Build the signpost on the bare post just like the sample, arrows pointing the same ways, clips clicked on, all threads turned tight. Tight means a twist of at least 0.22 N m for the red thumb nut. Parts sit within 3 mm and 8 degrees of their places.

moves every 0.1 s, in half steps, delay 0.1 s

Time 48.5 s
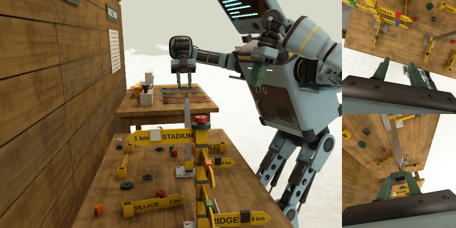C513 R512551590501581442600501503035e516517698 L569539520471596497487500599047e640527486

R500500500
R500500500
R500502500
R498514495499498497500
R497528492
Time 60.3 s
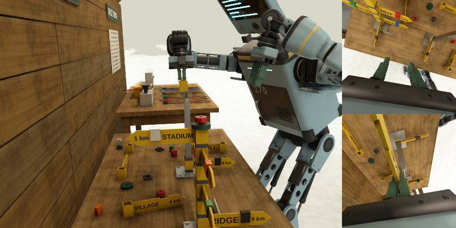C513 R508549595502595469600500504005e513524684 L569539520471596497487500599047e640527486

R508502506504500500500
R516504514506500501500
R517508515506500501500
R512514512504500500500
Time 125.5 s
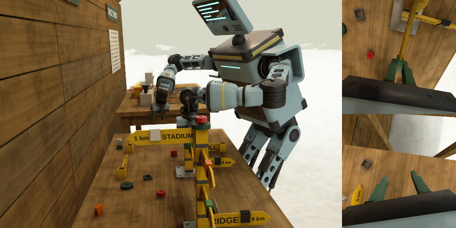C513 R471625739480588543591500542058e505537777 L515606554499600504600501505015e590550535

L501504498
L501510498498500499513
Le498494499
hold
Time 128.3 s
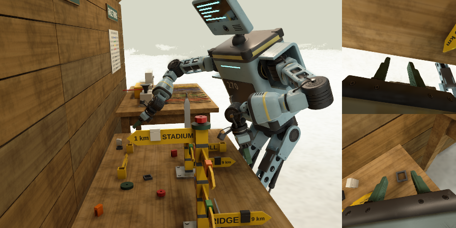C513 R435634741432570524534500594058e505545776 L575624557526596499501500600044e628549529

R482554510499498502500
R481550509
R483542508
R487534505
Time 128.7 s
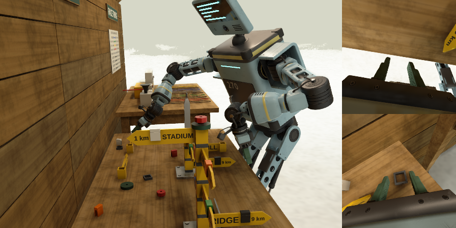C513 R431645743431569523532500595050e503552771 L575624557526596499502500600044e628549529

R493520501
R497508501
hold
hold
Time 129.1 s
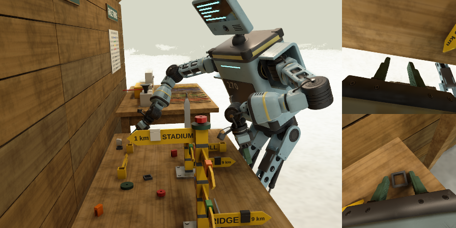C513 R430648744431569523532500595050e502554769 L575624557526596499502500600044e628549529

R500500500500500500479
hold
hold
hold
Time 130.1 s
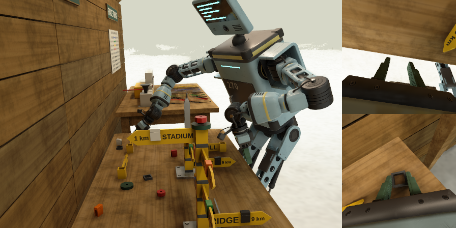C513 R430648744431569523532500595035e502554769 L575624557526596499502500600044e628550529

R510454493500498500500
R522432477499492497500
R535422457500484496500e515454535
R547422431501474494500e514454531
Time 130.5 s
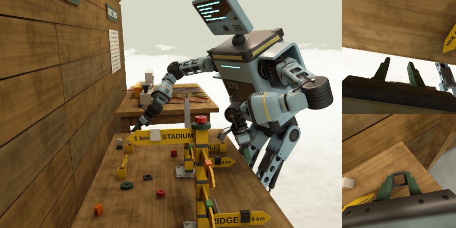C513 R434635739431570519526500596035e505546776 L575624557526596499502500600044e628550529

R553428412499468493500
R556428402499464493500
R558432401499462493500
R557432401501462494500
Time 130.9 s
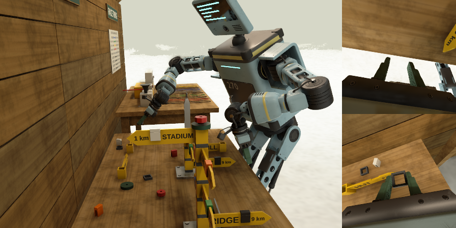C513 R446620718433574501501500600035e507540780 L575624557526596499502500600044e628550529

R557430401501462494500e491472491
R556430402501460494500e487466485
R555428404501460494500
R554428406502460496500
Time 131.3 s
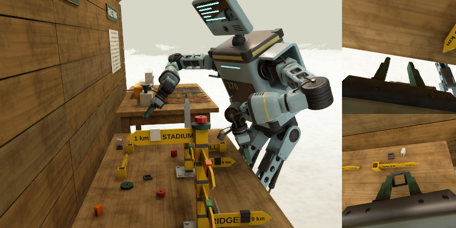C513 R458604697438577482472500596035e505533777 L575624557526596499502500600044e628550529

R554428406502458496500 L500500500
R553424403501458498500
R553422403501458498500
R555422404501456498500e477452454
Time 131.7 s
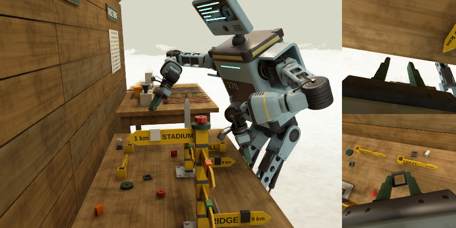C513 R469588676448578465444500583035e500526770 L575624557526596499502500600044e628550529

R552426405500456500500e481446450
R553426403497456501500
R553428403497456501500
R555428400497456501500
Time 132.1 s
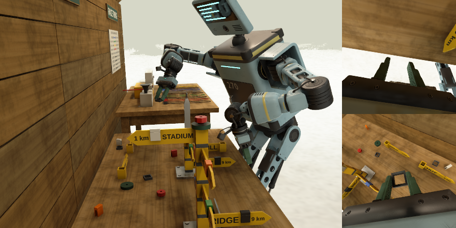C513 R479574658460577451423500563035e497518761 L575624557526596499502500600044e628550529

R554432397495454502500
R555438395495456502500e489462429
R556444393493458501500e490468421
R557452390492458503500e491478414
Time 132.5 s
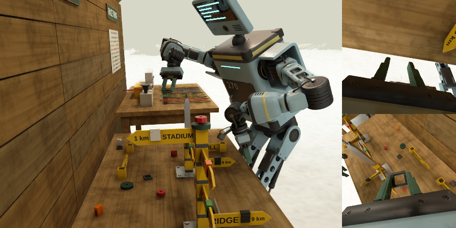C513 R493558632480575437405500531035e493507742 L574624557526596499502500600044e628550529

R556462387493460501500e491490410
R556470383491464500500e494496403
R555480385491470500500e498506398
R553488385493476501500e504512396
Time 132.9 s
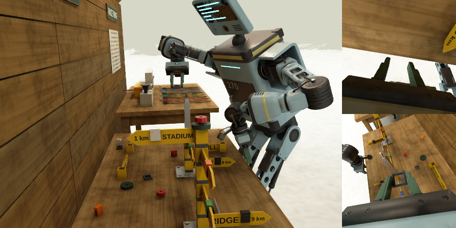C513 R505551607497571430400500504035e492506721 L575624557526596499502500600044e628550529

R546496396494482499500e510512401
R535498419496490500500
R522502448
R509502476
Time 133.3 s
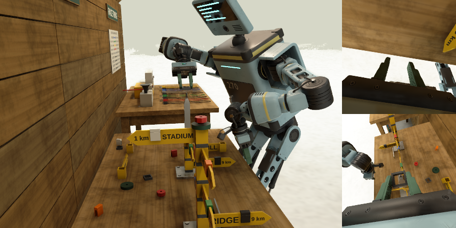C513 R512551589503569428400500495035e494508703 L575624557526596499502500600044e628550529

hold
hold
hold
hold
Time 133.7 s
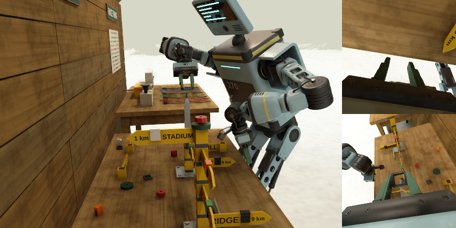C513 R513551588503569428400500496035e495508702 L575624557526596499502500600044e628550529

hold
R495508496501500498500
R493518492
R494536493
R497548497
R500558500e495520496
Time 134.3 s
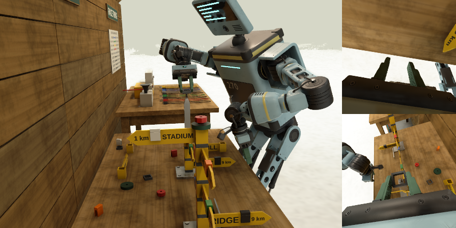C513 R512556587504569428400501496035e494512701 L575624557526596499502500600044e628550529

R500560500
R500564500
R500574500
R498590499500502500504
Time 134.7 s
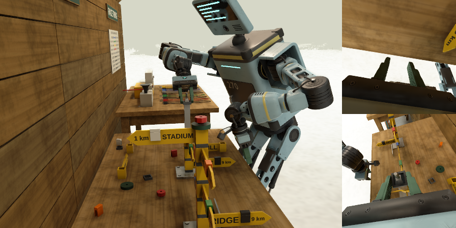C513 R512570587504569428400501495035e493519700 L575624557526596499502500600044e628549529

R498602499
R498600499
R498588499
R497568501
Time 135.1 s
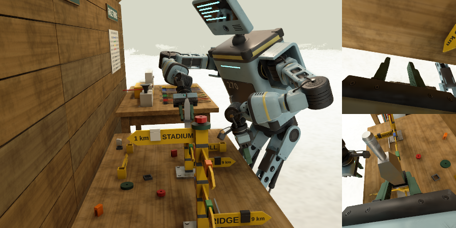C513 R512588587504569428400501496035e492529698 L575624557526596499502500600044e628549529

R497550501
R497538501
R498530499
R498518499
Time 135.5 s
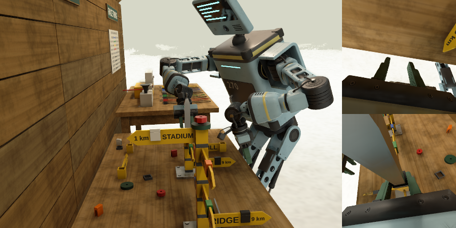C513 R512601587504569428400501496035e492538697 L575624557526596499502500600044e628549529

R498510499
hold
hold
R498502499500500500512
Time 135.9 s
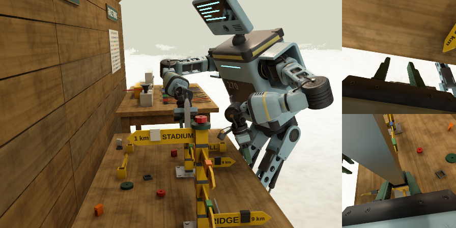C513 R512603587504569428400501496035e492539696 L575624557526596499502500600044e628549529

hold
hold
hold
R500490509
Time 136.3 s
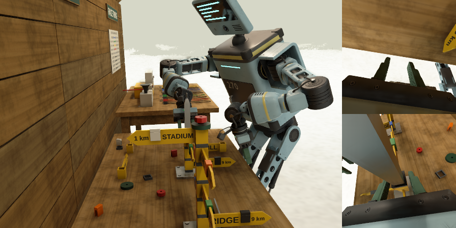C513 R511603587503569428400501496047e492539696 L574624557526596499502500600044e628549529

R500474524
R493462543502504501500
R489456557506514501500
R475466570514530498500
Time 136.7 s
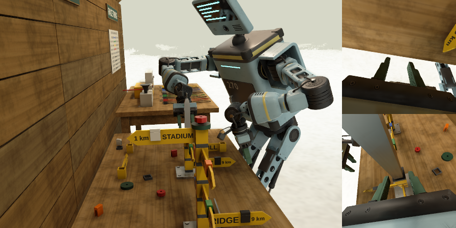C513 R510596595500571429400501501047e490534704 L574624557526596499502500600044e628549529

R451488583524552496500
R433512588532568493500e495474524
R426528585534574489500e498482508
R428538581531574486500e499494506
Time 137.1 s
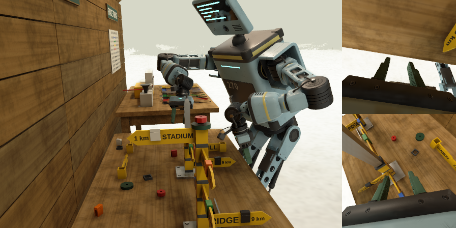C513 R498597613477584450410502544047e488529710 L575624557526596499502500600044e628550529

R429542578529576480500e500504500
R434540573526576477500
R439544571523574473500
R443540566519574469500
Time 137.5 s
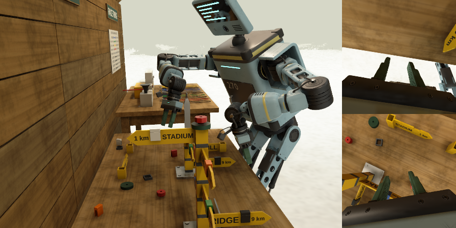C513 R484606629474595482448502586047e488532712 L575624557526596499502500600044e628550529

R447538564515574467500
R448538560511574467500
R450534556504572467500e497526525
R451534554500572467497e498528532
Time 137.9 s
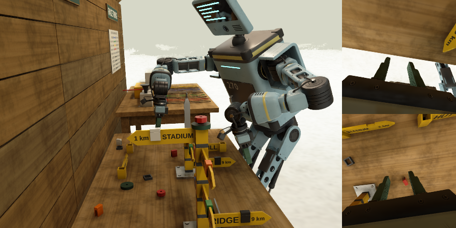C513 R474613641491600499495501600047e488537715 L575624557526596499502500600044e628550529

R449532554495574467500e500532539
R451530550489574466500e501536545
R449530549486574469500e503536552
R446528550482572472500e505536557
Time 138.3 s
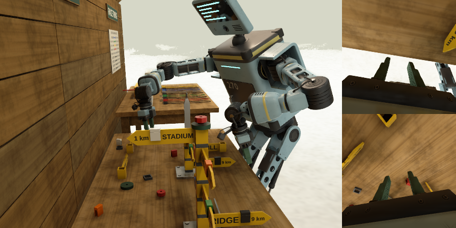C513 R463620653514599491549501587044e487544723 L574624557526596499502500600044e628550529

R444528549479572475500e509536561
R436526552474574479500e513534568
R431528559471574482500e518536572
R426530565469570486500e521536569
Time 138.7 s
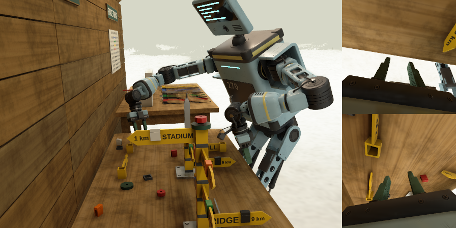C513 R449627666518590461591500542044e490553740 L575624557526596499502500600044e628550529

R420528569471564491500e522534557
R430528562478550494500e518530537
R449520545486530498500
R470512526491516500500
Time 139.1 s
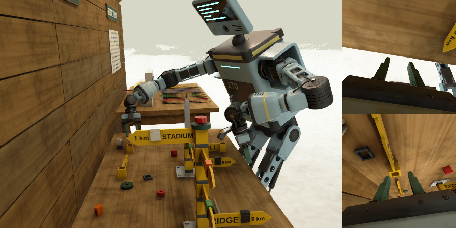C513 R435632679504582442600500506044e494560748 L575624557526596499502500600044e628550529

R489504510497506501500
R497500503
hold
hold
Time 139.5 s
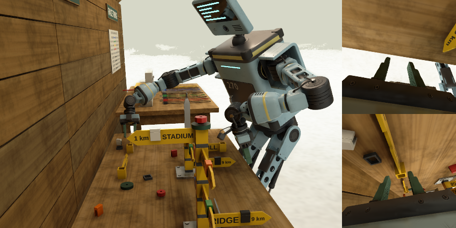C513 R433633681502581441600500504044e494560748 L575624557526596499502500600044e628550529

R502522492500500500490
R502542486500498500481
R504554482
R501552483
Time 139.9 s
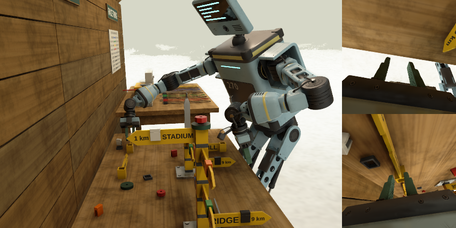C513 R433638679503581441600500504025e494563745 L575624557526596499502500600044e628550529

R502546486
R501536489
R498522495
R499510497
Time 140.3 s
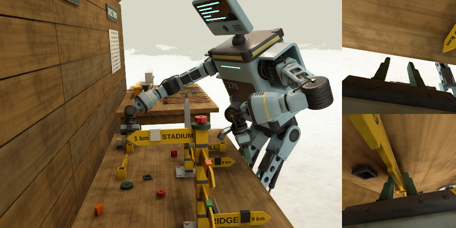C513 R434648676503581441600500505025e495570736 L575624557526596499502500600044e628550529

hold
hold
R500500500500500500475
hold
hold
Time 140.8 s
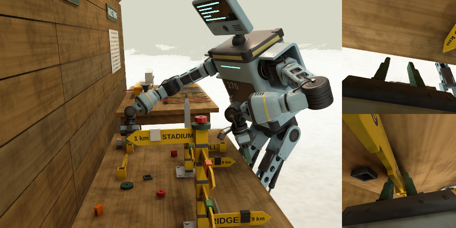C513 R433648676503581441600500505018e496570736 L575624557526596499502500600044e628550529

hold
hold
hold
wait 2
R500476504
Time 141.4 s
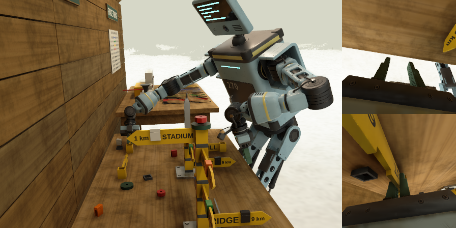C513 R433648676502581441600500505005e496570736 L575624557526596499502500600044e628550529

R502448505e491464544
R511416501e490444561
R527398488e494438566
R540388470e496434557
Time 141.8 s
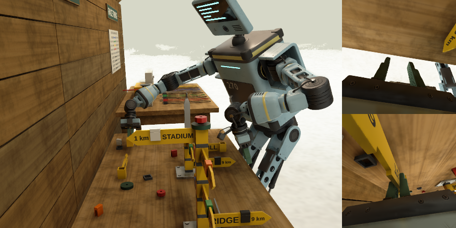C513 R435635676502581441600501504005e494563744 L574624557526596499502500600044e628550529

R554388454
R563390445503500499500
R564394441
R566398438
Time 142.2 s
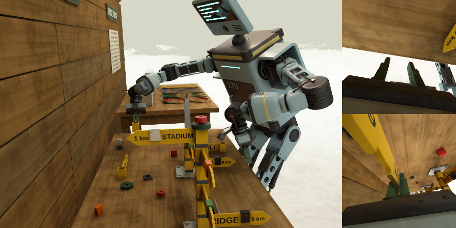C513 R448609664502582442600500504005e493547755 L575624557526596499502500600044e628550529

R566400433e491448491
R567402432e489448482
R567404432e488452473
R569408431e488454464
